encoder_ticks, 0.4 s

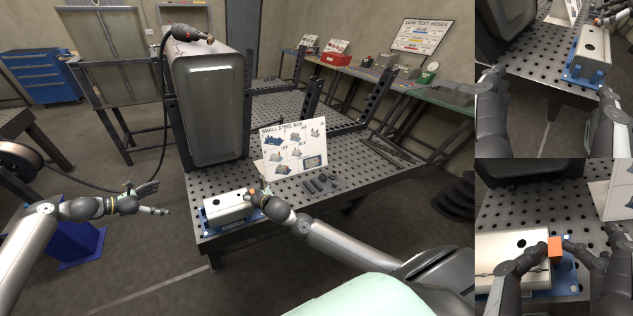R joints -6 43 -25 124 6 -56 135, 550 -253 123, 80 -1 -60, -2 -100 -2, 19, tips 0 -18 145, 23 77 145, 0 18 146, -23 78 145. L joints 36 33 -25 74 -71 7 114, 626 122 158, 23 -85 -47, -96 -27 1, 126, tips 0 76 145, 23 -74 147, 0 -74 147, -23 -74 147. Torso joints 804. Base. Head -20 41. Camera 133 -29 738, 70 -26 -66, -34 -94 0
1976,2538,1760,3459,2122,1413,3583,19,0,-18,145,23,77,145,0,18,146,-23,78,145,2460,2428,1760,2891,1239,2131,3342,126,0,76,145,23,-74,147,0,-74,147,-23,-74,147,804,0,0,2048,1819,2517

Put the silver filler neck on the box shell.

1976,2537,1760,3459,2120,1412,3583,31,0,-25,145,23,98,133,0,23,147,-23,98,133,2461,2428,1760,2891,1239,2131,3342,126,0,76,145,23,-74,147,0,-74,147,-23,-74,147,804,0,0,2048,1819,2517
